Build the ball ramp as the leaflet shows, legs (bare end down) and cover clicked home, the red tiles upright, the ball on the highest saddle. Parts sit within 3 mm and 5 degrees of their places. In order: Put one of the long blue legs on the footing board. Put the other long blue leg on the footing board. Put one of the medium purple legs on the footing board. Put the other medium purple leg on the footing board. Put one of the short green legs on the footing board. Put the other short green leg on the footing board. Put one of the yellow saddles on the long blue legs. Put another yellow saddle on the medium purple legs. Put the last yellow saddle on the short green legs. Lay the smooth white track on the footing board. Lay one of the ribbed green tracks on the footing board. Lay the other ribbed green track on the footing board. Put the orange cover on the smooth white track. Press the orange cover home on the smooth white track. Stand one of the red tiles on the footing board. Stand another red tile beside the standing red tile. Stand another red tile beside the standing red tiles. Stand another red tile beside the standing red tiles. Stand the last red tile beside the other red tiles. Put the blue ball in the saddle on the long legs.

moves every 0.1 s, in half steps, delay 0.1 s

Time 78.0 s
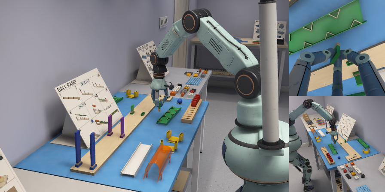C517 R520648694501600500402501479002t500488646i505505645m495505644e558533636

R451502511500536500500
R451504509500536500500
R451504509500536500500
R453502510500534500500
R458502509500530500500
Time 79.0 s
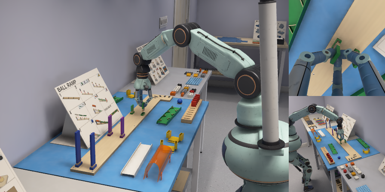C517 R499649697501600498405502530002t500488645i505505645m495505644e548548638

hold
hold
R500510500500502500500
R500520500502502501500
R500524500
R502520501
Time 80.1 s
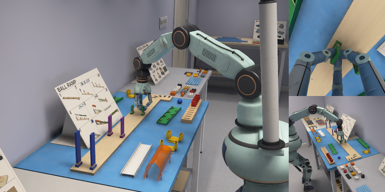C517 R499655698500600500405500531001t500488645i505505644m495505644e547551639

hold
R500512500
R500504500
R500498500
R500492500
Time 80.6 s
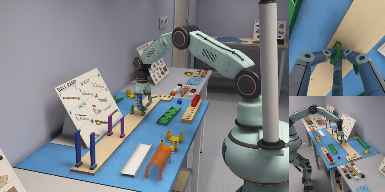C517 R499655698501600500405501531002t500488645i505505644m495505644e547551639

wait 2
Rt500520488i478485482m522485482
Rt500507497i492495495m508495495
Rt500499500i501500500m499500500
Rt500497500i502501500m498501500
Rt500496499i504502499m496502499
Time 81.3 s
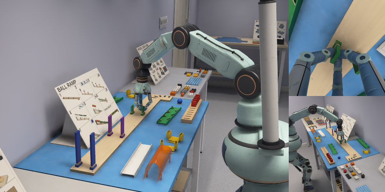C517 R499655698501600500405501531006t500486646i506506645m493506645e547550639

Rt500490499i511505500m490505500
Rt500490500i512505501m488505501
Rt500495501
hold
Rm498500501
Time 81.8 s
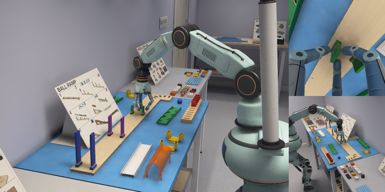C517 R499654698501600500405501531029t500476646i518512646m482511646e547550639

Rm499500501
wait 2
R500480500
R501458496t500495500i505502501m495502500
R510442480500502500500
R521440461
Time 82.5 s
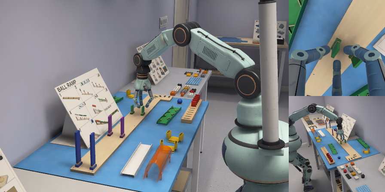C517 R500649697501600500405501531034t500475646i521513646m478512647e548547638

R534460434500504500500i502501500
R545486412498506499500
R549500405498506499500
R551502402499504497500
R550504404499506497500
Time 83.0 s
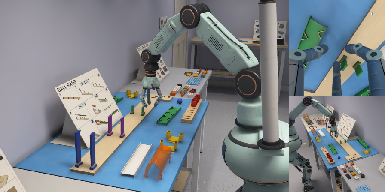C517 R511642676500600500407500536040t500472646i524514647m475514647e554527626

R550504404498506499500
R551504402498506499500
R552504404500506500500
R551504402
R549504405498504499500
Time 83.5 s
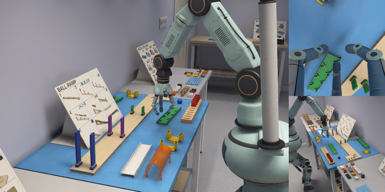C517 R525643650500600501409500541040t500472646i524514647m475514647e560513613

R550506404498506499500
R552504404498506499500
R549504407498506499500
R544504414
R534504434498504499500
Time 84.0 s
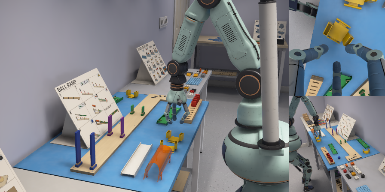C517 R538645624500600500411500545040t500472646i524514647m475514647e566504601

R524502455
R512500479
hold
R500500500
hold
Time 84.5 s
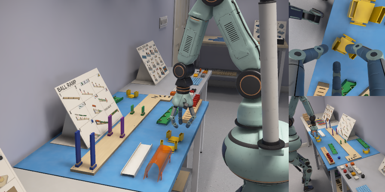C517 R543645616500600500411500546040t500472646i524514647m475514647e568502597

R500504500
R500522504
R500540506
R500546506
R499544504
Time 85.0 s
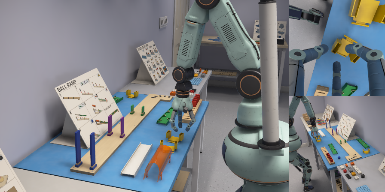C517 R543651617500600499411500546040t500472646i524514647m475514647e564505600

R500538500502500501500
R500530500
R500518500
hold
hold
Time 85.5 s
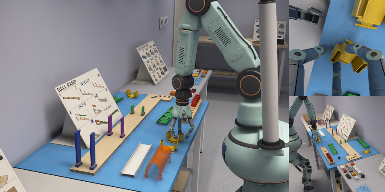C517 R543659617500600500411500546040t500472646i524514647m475514647e556512605

Rt500505500i496497500m505498500
hold
Ri495497500m505497500
Rt500505500i495497500m505497500
Rt500505500i495498500m505497500
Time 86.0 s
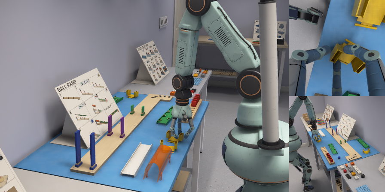C517 R543659617500600500411500546030t500477646i520511647m480512647e556512605

Ri495498500m505497500
Rt500505500i495497500m505497500
Rt500505500i495497500m505497500
Ri495497499m505497499
Rt500499499i495496499m501499499
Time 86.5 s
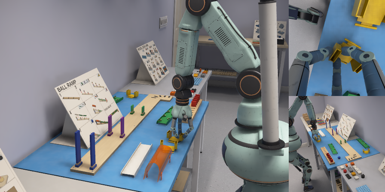C517 R543659617500600500411500546017t500483647i514509647m486508648e556512605

Rt500499499i494496499
hold
Rt500502499i499499499m502499499
Rt500506498i496497497m506497497
Rt500509497i493495495m509495496
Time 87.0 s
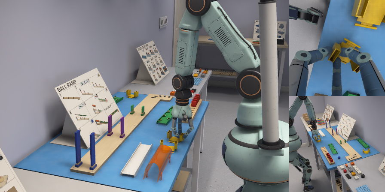C517 R543659617500600500411500546015t500481647i510507647m487508646e556512605

Rt500508497
Ri494494496m505495497
Rm503495498
Rt500506497i496494497m502495498
R498496499i496493497
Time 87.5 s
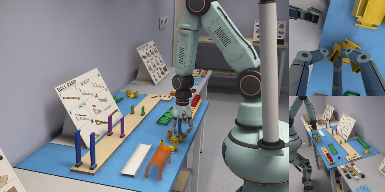C517 R543659617500600500411500546010t500483646i508507646m491507645e556512605

R495480496
R487462491
R466450476500498500500
R444446461t500507497i497494497m502495498
R430448449500496500500
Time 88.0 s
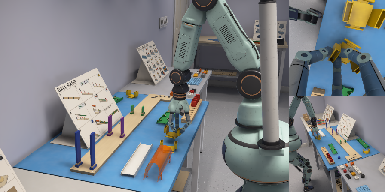C517 R537650613500600500411500546010t500482646i508506646m491506645e561507599

R421454444499496502500
R419462443499496502500
R418464441499496502500i498493498m501496499
R418464441499496502500
R416464440501496503500
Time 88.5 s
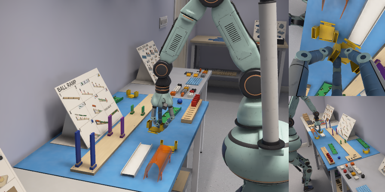C517 R516638597499600501409499542010t500482646i508506646m491506645e562503588

R417466442501496503500
R417466442499496504500
R416464440499494504500
R416464440t500508497m500495499
R416464440499496502500
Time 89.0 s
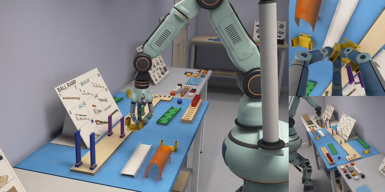C517 R493628581497600502408496538010t500482646i508505646m491506645e558505581

R417466442499496502500
R417466442501496503500
R417466442501496503500
R418468441499494502500
R416474440499494504500
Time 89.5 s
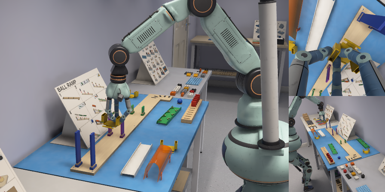C517 R471619565496600502406495535010t500481647i508505646m490505645e549511574

R421486444500496504500
R428498449
R445506459499498502500
R463508475499498502500
R480506486
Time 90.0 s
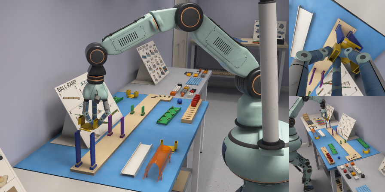C517 R453617551495600502405494532010t500481647i508505646m490505645e536523567

R491504495t500509496i499494497
R496502499
hold
hold
R500500500
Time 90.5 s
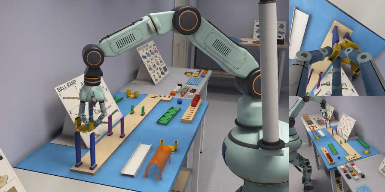C517 R451617550494600502405493532010t500482646i508505645m490505645e534526565

R500500500502498501500
R497502497503498499500
R495502496504498495500
R495504496
R498504499
R500506500
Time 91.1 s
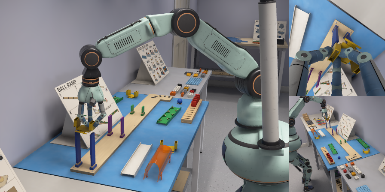C517 R450618549496600504405495530010t500482646i508505645m490505645e533528564

R500508500i499495499
R500510500
R500508500
R503504499
R504502500
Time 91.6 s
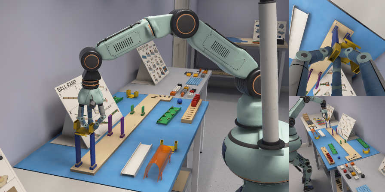C517 R450620549496600504405495530010t500482646i509506646m490505645e532529564

R502504501500500496500
R497506501498500493500
R493506502495500490500
R493506502494500487500
R495508502496500488500
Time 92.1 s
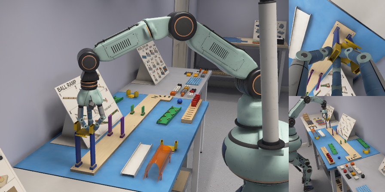C517 R450621549501600503405500530010t500482646i508506646m490505645e530532564

R497512501498500493500
R498516499
R500516500
R502514501501500503500
R503512499502500505500
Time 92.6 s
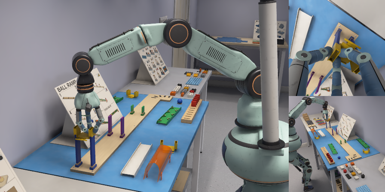C517 R449625549506600501405506530010t500482646i508506646m490505645e527537564

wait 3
Rt500507497i499496499m501496499
Rt500502499i500499499m500499499
Rt500499500i501501500m499501500
Rt500497500i503501500m497502500
Rt500495500i505502500m495502500
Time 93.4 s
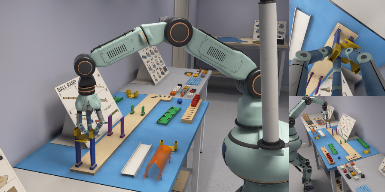C517 R449626549504600502405503530012t500480647i509507646m490506645e527536564

Rt500491500i513506501m489506501
Rt500495500
Rt500499500i508504501m493504501
Rt500502500
Rt500502500
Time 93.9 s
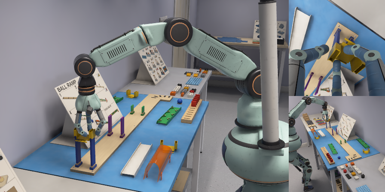C517 R449626549504600502405503530033t500474647i521512647m480512646e527536564

hold
hold
R500480500
R504460501t500496500i504502500m496502500
R518446509500498500500
R537446521t500497500
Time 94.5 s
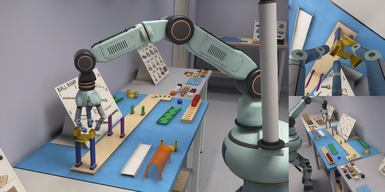C517 R450621550504600502405503530036t500473647i522513647m478513646e529534564

R562472534499496502500
R582504542
R591524548498496499500
R591532548498494499500
R591536548500494500500
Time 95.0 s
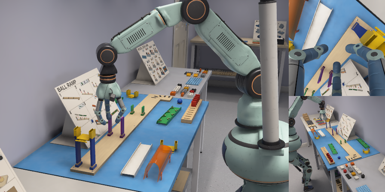C517 R469619560502600501404502526041t500472647i525514647m475514646e542517571

R591536548500496500500
R590536545500496500500
R587536546500494500500
R587536546500494500500
R590536545500496500500
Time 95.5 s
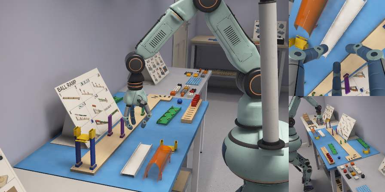C517 R493629573501600501402501521041t500472647i525514647m475514646e554507577

R590536545500496500500
R589536547498496499500
R587536546500494500500
R589536547500494500500
R584534543500496500500
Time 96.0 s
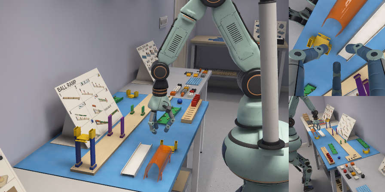C517 R518639586500600500401500516041t500472647i525514647m475514646e562503582

R579532539500496500500
R561524530
R541516522
R519508512
R507504503
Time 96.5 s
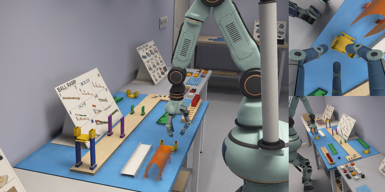C517 R534646595500600500401500514041t500472647i525514647m475514646e563502587

hold
R500500500500498500500
hold
hold
R498520499
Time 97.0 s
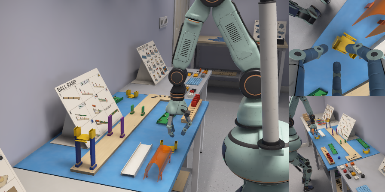C517 R534646595500600500401500513041t500472647i525514647m475514646e563502588

R499538497
R498544499
R498540499
R500534500
R501528498
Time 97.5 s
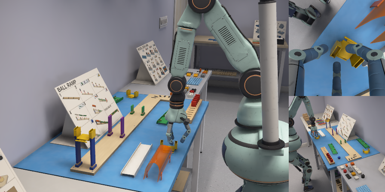C517 R534656595500600500401500513041t500472647i525514647m475514646e554508590

R503518499
R500506500
hold
Rt500505500i496497500m504498500
hold
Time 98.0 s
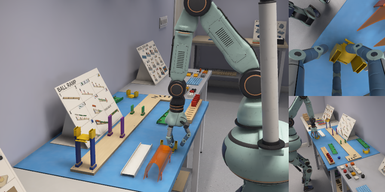C517 R534659595500600500401500513041t500472647i525514647m475514646e550511591

Rt500505500i495498500
Rt500505500i495498500m504498500
Rt500505500i495498500m504498500
Rt500505500i496497500m504498500
Rt500505500i495497500m504498500
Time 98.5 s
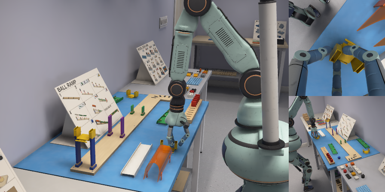C517 R534659595500600500401500513026t500480647i518511647m481511646e550511591

Rt500505500i495497500m504498500
Rt500505500i495497500m504498500
Rt500500499i500499499m504497500
Rm504497500
Rm505496500
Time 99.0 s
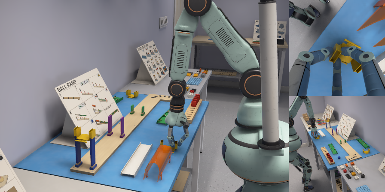C517 R534659595500600500401500513018t500483647i514509647m485509647e550511591

Rt500501500m505496500
Rt500501500m505496499
Rm506496499
Rt500501499i500501500m507495498
Rt500503499i498499500m504497498
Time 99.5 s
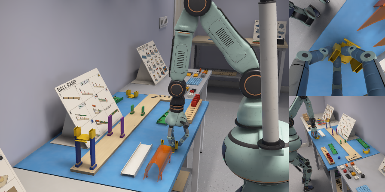C517 R534659595500600500401500513016t500481647i515508646m490507648e550511591

Rt500507497i494497497m506495495
Rt500510496i492495496m507494494
hold
Ri497497499m506493496
Rt500507497m505492496
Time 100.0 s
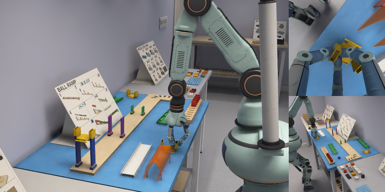C517 R534659595500600500401500513010t500483647i510507644m493507646e550511591

hold
R500498500
R495482502
R486464508500502500500
R462452520500504500500t500508497i499497498m504491496
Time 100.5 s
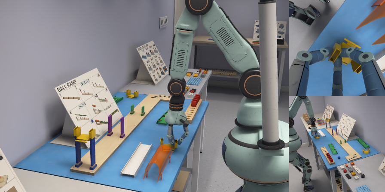C517 R533656595500600500401500514010t500483647i510507645m493507646e552510591

R437448529499506502500
R424446537501508503500
R418448541501508503500i496497498m508494495
R415450542499508502500
R416452540499508502500
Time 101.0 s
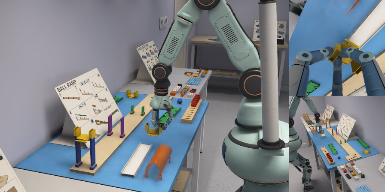C517 R515642604498600500402498520010t500483647i510507644m493506646e559505590

R416452540501508503500
R416452540501510503500t500507497m505493496
R413458543500510504500
R412468545500508504500
R416486540499508502500
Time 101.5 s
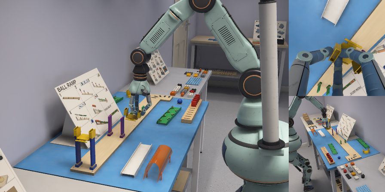C517 R492629615496600500404496528009t500483647i509507644m494507646e556508593

R424502537499508502500
R442508529501506503500
R463506518i498497498m505492496
R479504509501502503500
R490504505
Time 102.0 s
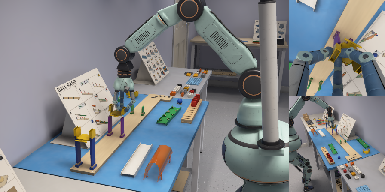C517 R476629623495600500406496533009t500483647i509507644m494507646e546517598

hold
R500500500499500502500
hold
R500500500m504491496
hold
